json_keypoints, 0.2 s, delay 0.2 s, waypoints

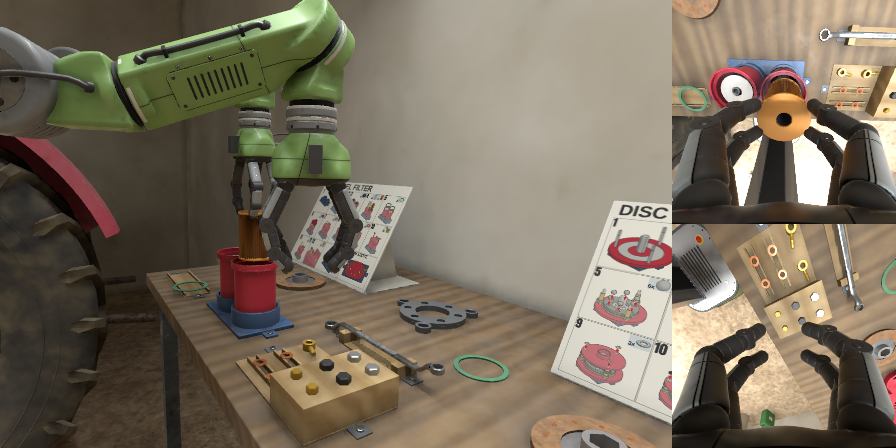R 483 -347 999, 0 0 -100, 91 -41 0, 39, tips 18 -27 147, 18 27 146, -18 28 146, -18 -28 146. L 534 -49 1029, 0 0 -100, 0 -100 0, 49, tips 19 32 146, 18 -33 146, -18 -33 146, -18 33 146. Base. Camera 245 -764 1109, 55 83 -14, 84 -55 2
{"right": {"points": [483.8, -347.2, 1119.3, 456.6, -334.7, 999.4, 510.3, -358.7, 999.1], "thumb": [18.1, -27.4, 146.5], "index": [18.4, 27.4, 146.2], "middle": [-18.4, 27.9, 146.4], "ring": [-18.4, -27.8, 146.2]}, "left": {"points": [534.2, -48.7, 1148.9, 534.2, -83.3, 1028.9, 534.3, -14.1, 1028.9], "thumb": [19.0, 32.4, 146.3], "index": [18.4, -32.8, 146.3], "middle": [-18.4, -32.9, 146.2], "ring": [-18.4, 32.8, 146.5]}, "base": [0.0, 0.0, 0.000]}

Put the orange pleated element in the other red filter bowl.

{"right": {"points": [484.3, -347.2, 1119.1, 456.7, -334.7, 999.3, 510.6, -358.4, 998.9], "thumb": [19.0, -26.8, 146.5], "index": [18.4, 27.5, 146.1], "middle": [-18.4, 28.5, 146.2], "ring": [-18.4, -28.3, 146.1]}, "left": {"points": [533.0, -47.6, 1118.3, 533.1, -74.7, 998.2, 533.1, -19.6, 998.4], "thumb": [18.7, 26.5, 144.8], "index": [18.4, -25.3, 145.0], "middle": [-18.4, -25.2, 144.9], "ring": [-18.4, 25.4, 144.8]}, "base": [0.5, -0.1, 0.000]}
